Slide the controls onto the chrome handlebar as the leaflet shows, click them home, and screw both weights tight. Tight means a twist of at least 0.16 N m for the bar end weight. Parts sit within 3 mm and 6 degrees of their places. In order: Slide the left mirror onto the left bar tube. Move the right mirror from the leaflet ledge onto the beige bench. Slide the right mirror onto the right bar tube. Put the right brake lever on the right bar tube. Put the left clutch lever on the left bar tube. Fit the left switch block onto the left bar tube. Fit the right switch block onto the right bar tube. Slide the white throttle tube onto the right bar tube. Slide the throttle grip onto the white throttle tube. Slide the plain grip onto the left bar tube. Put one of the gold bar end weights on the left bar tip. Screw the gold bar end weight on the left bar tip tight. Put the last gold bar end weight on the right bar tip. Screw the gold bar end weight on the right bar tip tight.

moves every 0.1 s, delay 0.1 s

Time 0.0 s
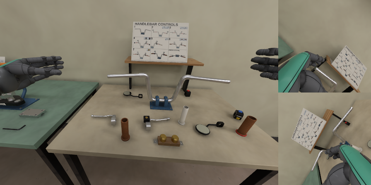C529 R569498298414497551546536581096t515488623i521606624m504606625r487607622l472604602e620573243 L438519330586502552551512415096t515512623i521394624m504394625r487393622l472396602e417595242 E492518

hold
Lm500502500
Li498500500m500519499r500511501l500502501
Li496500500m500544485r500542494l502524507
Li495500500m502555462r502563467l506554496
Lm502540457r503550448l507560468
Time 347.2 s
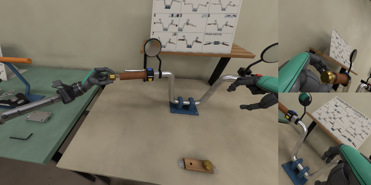C541 R595560315486588545474453585053t515512624i523581625m506581625r490541566l478540559e624519192 L469564353600508496493549413026t514475624i525433626m505434625r490457556l478458551e387550263 E503534

L500499500
L501499500
L503499500
L505499500t505469489
L506499500
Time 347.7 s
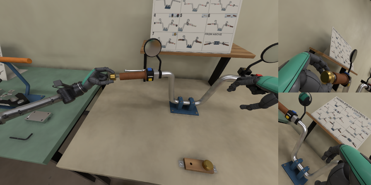C541 R595560315486588545474453585053t515512624i523581625m506581625r490541566l478540559e624519191 L470564353600508496492549413026t514475624i525433626m505434625r490457556l478458551e387550263 E503534

L505499500
L505499500
L506499500
L506499500
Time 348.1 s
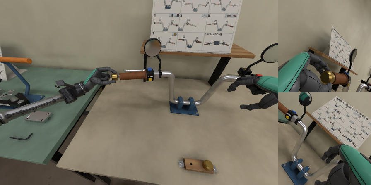C541 R595560314486588545474453585053t515512624i523581625m506581625r490541566l478540559e624519191 L472564353600508496492549413026t514475624i525433626m505434625r490457556l478458551e387551264 E503534

L505499500500500501500
L505499500
L507499500t505468488
L501499500
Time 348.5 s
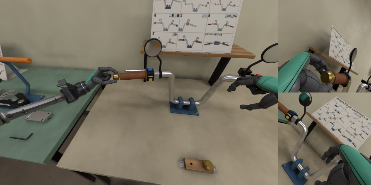C541 R595560315487588545474453585053t515512624i523581625m506581625r490541566l478540559e625519192 L474564354600509496492549413026t514475624i525434626m505434625r490457556l478458551e388551264 E503534

hold
hold
hold
hold
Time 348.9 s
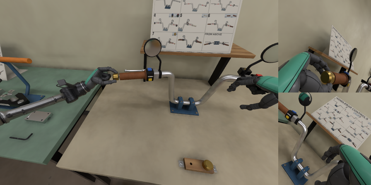C541 R595560314486588545474453585053t515512624i523581625m506581625r490541566l478540559e624519192 L473564353600509496492549413027t514475624i525434626m505434625r490457556l478458551e388551264 E503534

hold
L502499499522500502500
L502498498545500504500t505470489i496517494m500515493
L502498497557500506500t505471491i497516495m500514494
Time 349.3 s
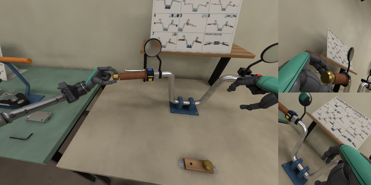C541 R595560315486588545474453585053t515512624i523581625m506581625r490541566l478540559e624519192 L473564353599511498491565424026t515475624i525434626m505434625r490457556l478458551e389552265 E503534

L502498497558500506500t505472491i497516495m500513494
L502499497558501506500t504473492i498516495
L502499497558501506500t503474492i498515495m501512495
L502500497558500506500e525499525
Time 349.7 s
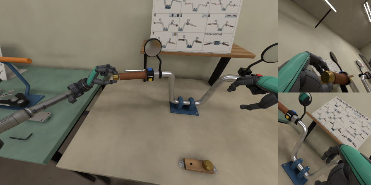C541 R595560314487588545474453585053t515512624i523581625m506581625r490541566l478540559e624519191 L473564353598517510484599495027t516476624i524433626m505434625r490457556l478458551e398560273 E503534

L502500497558500506500
L502501497558500507500
L502502497558501507500t502475492
L502502498558501507500
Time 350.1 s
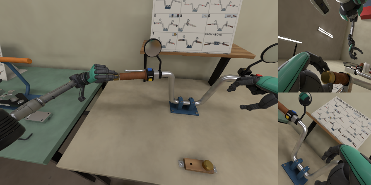C541 R595560315487588545474453585053t515512624i523581625m506581625r490541566l478540559e624519191 L473564353597511523476570568027t516476624i525433626m506434625r490457556l478458551e407559281 E503534

L502502498557500507500
L502502499557500507500
L502502500558500508500
L502502500558500508500e481489490
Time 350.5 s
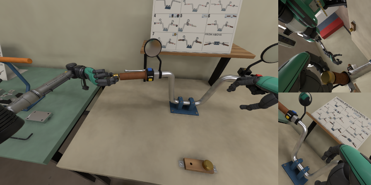C541 R595560315487588545474453585053t515512624i523581625m506581625r490541566l478540559e624519192 L474564353596499527473497596027t516476624i525434626m506434625r490457556l478458551e407554284 E503534

L502502501558500507500
L501502501558500507500
L501501502557499507500
L501500502557499507500
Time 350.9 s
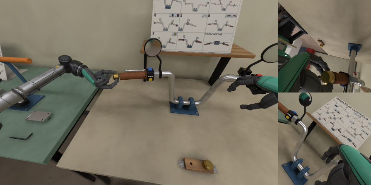C541 R595560314486588545474453584053t515512624i523581625m506581625r490541566l478540559e624519192 L474564352597487521477425562027t516476624i525434626m506434625r490457556l478458551e399551278 E503534

L501500502557500506500e479498475
L501499503557500506500
L501498502553499506500t501475492m500511495
L501498501534499504500
